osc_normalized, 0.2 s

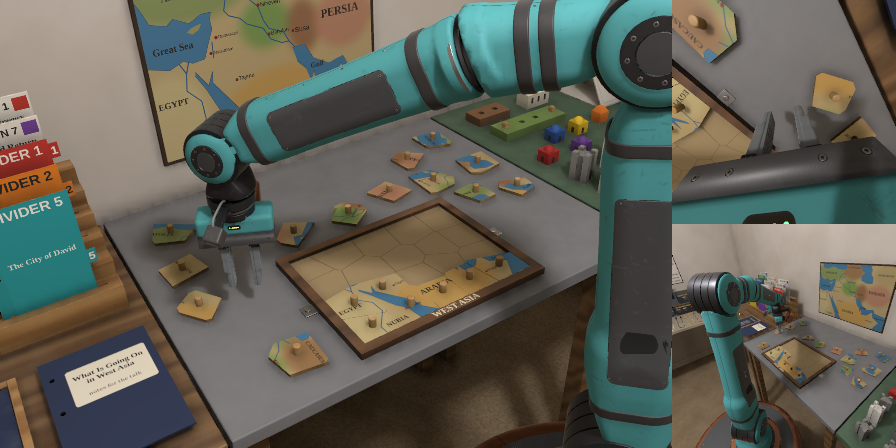R 324 502 58, 0 -1 -100, 4 100 -1, 28. Camera -534 419 702, 83 -6 -55, -11 -99 -6

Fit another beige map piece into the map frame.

[0.013, 0.215, -0.036, 0.002, -0.001, -0.156, 0.48]
